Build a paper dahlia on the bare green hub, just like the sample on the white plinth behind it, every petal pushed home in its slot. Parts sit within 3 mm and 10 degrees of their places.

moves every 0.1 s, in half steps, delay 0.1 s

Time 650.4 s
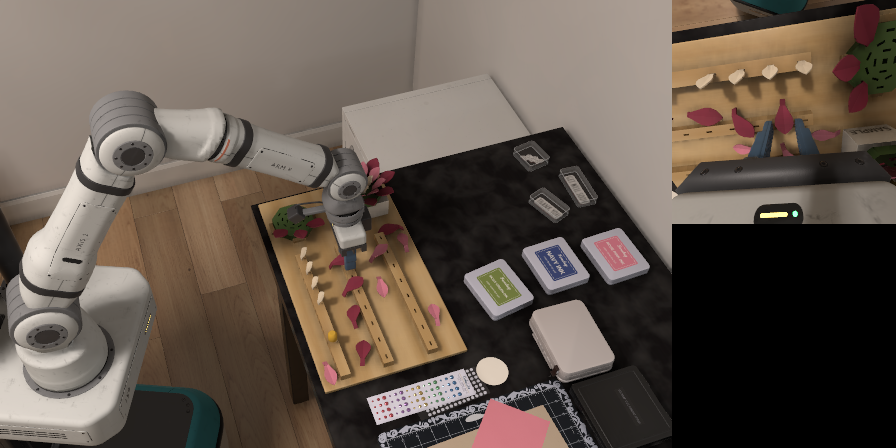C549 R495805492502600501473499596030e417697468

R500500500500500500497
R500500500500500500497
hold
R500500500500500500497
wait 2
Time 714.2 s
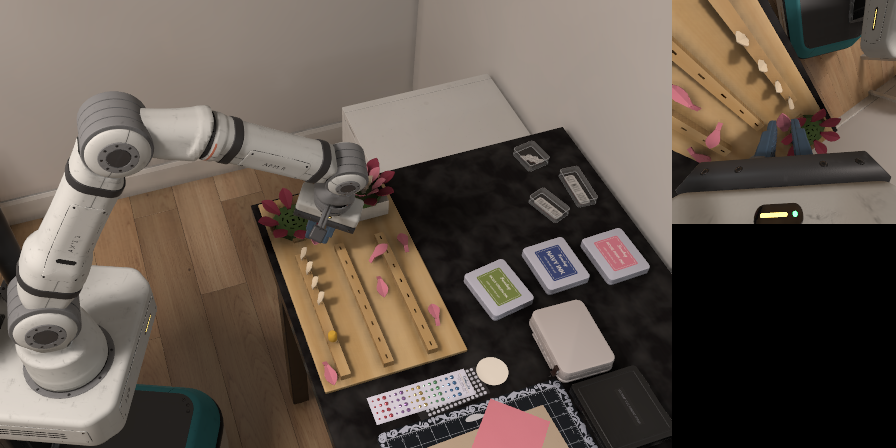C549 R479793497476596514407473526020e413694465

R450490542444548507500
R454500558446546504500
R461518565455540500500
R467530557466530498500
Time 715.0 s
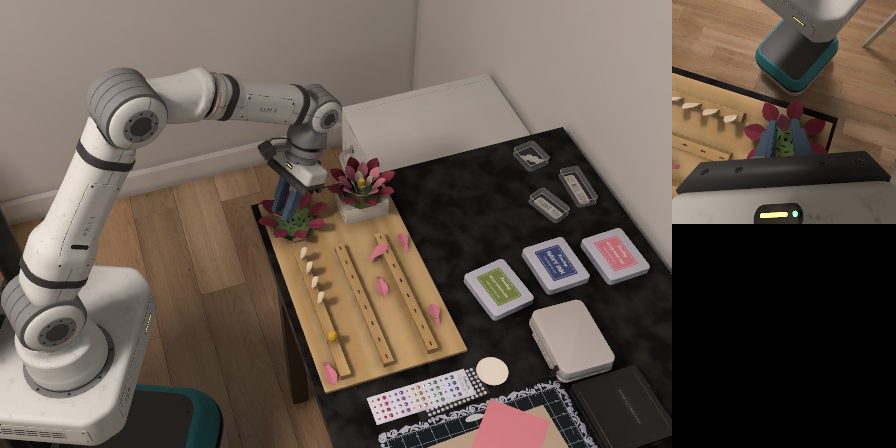C549 R463798513467590472435500576020e414700484

hold
hold
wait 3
R500502500499504502500
R499506502498506503500
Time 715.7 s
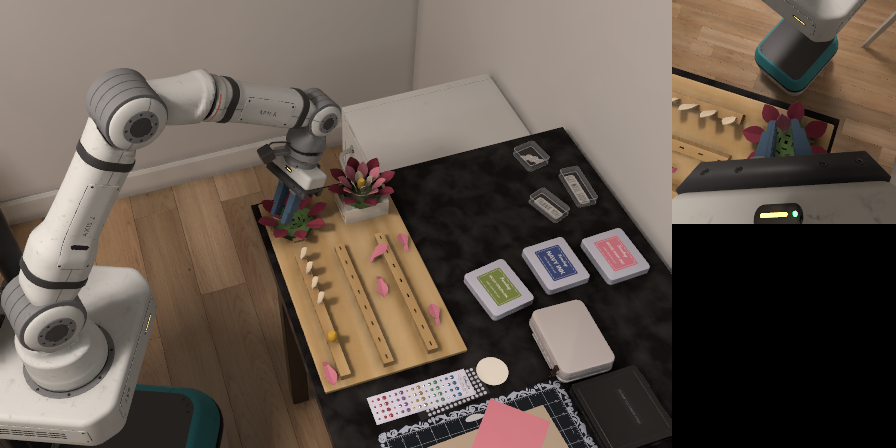C549 R463798513467590473435499576020e414700484

R502506501498504503500
R500504500
R500504500
R500506500
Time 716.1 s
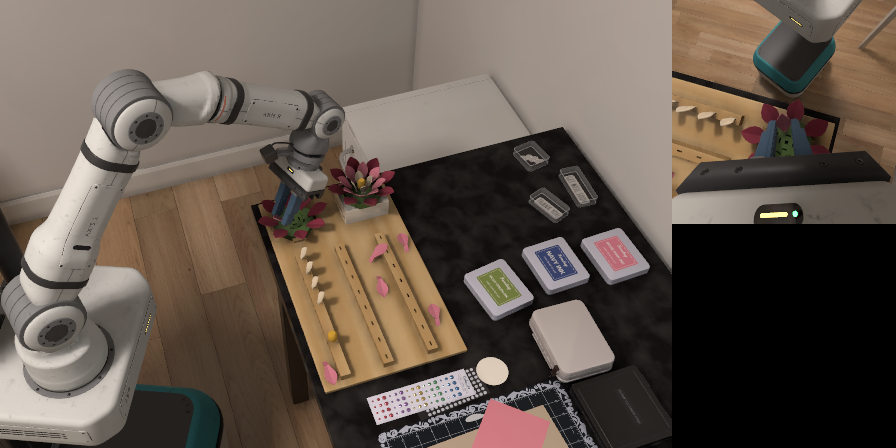C549 R463799513465589473437499578020e415701484

hold
hold
hold
hold
hold
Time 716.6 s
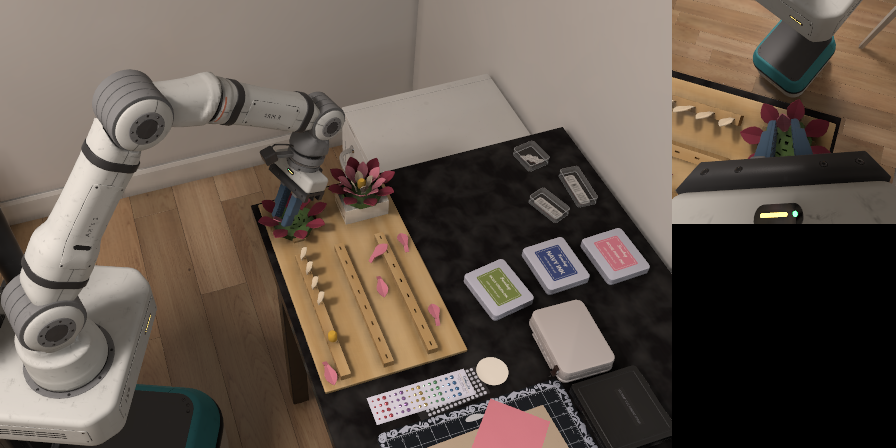C549 R463800513465589473437499578020e415701484

R500504500
R499508502501500498500
R499510502
R500508500501500498500
hold
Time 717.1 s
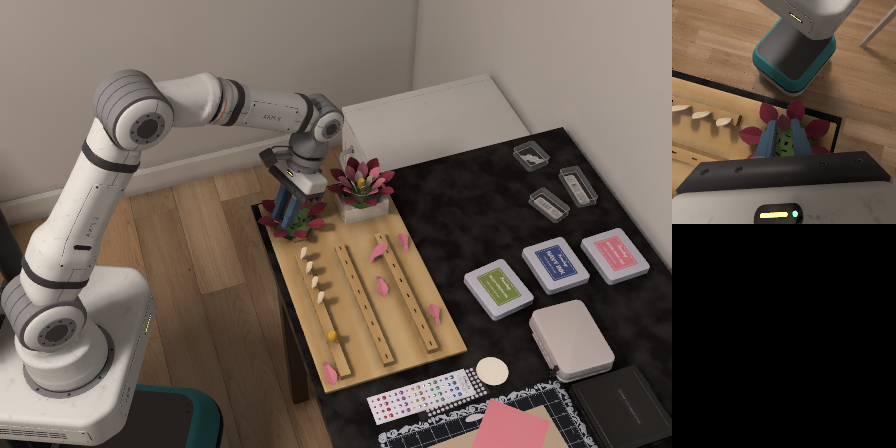C549 R463802513465590473437499578020e416701485

R500502500501500498503
hold
hold
hold
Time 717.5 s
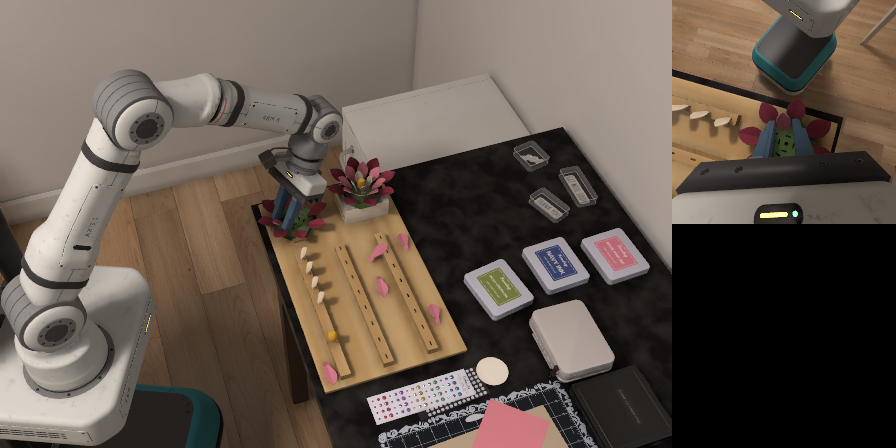C549 R463802513466590474437499578023e415701485

hold
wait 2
R504482498
R510466492501500498533
R518458464504504493500
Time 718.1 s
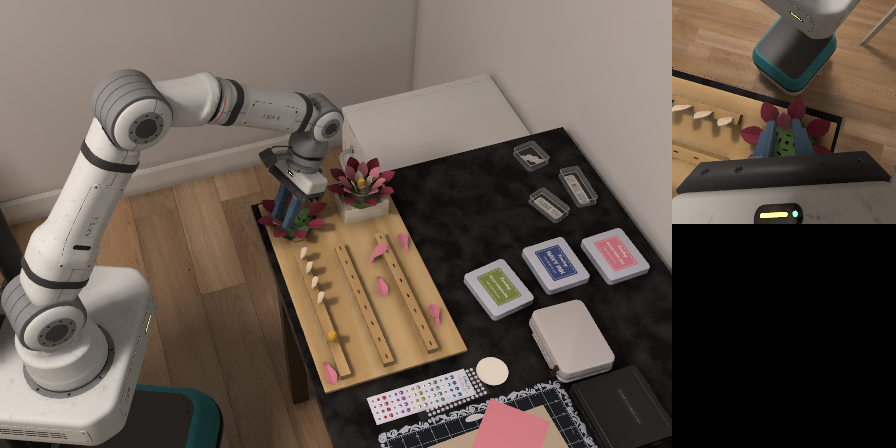C549 R464800513466590474437499578023e415701484

R525462431505508489500
R530470403506510487500
R532480393507510485500
R532488385508512484500
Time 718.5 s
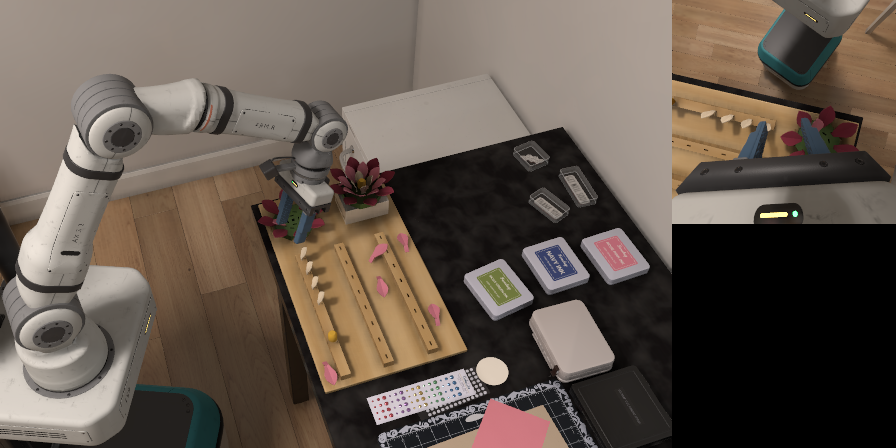C549 R469793497472594479442501582053e411695475

R532494385508512484500
R534500386508512484500
R534502386508512484500
R532504385508512484500
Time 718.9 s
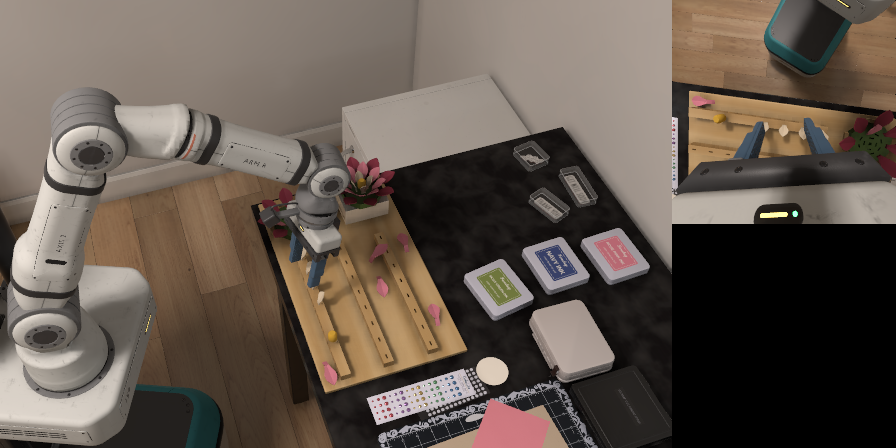C549 R476792472482598488450502587056e406691462

R534508386508512484500
R532516388508512484500
R532524393508510484500
R528530407507510488500
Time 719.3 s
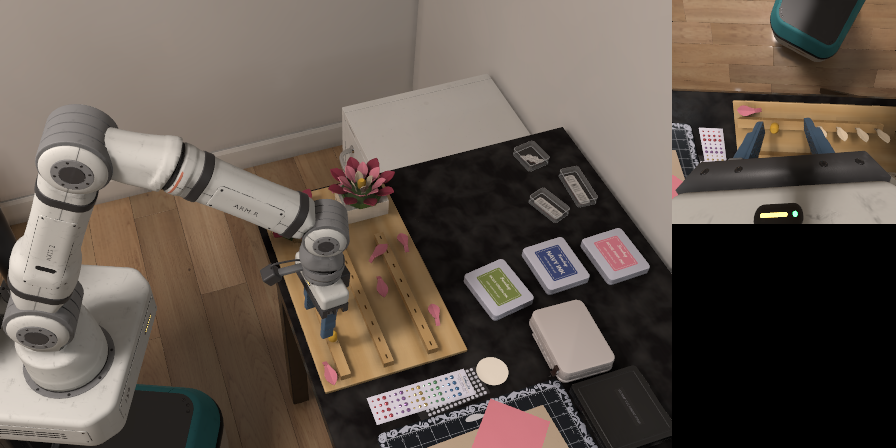C549 R484795445495600497459501591056e405690450

R522534427506508490500
R513534456
R504530482499502497500
R502518497
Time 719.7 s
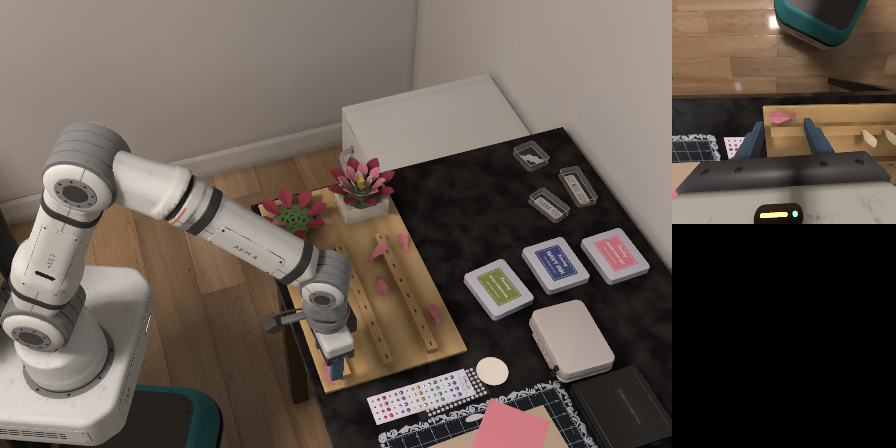C549 R487802434499600500463500593056e409692446

hold
hold
R500500500
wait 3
R502512501501496498500
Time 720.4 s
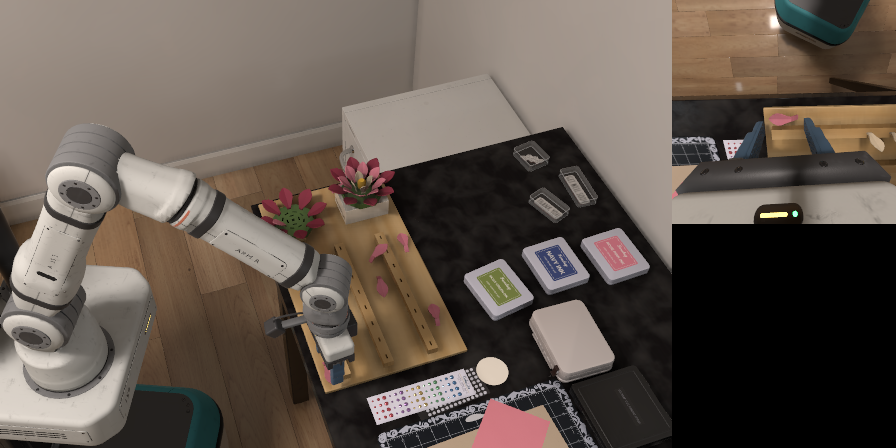C549 R487803434499600500463500593056e410692446

R504522500503492499500
R503522499
R501518498
R500512500
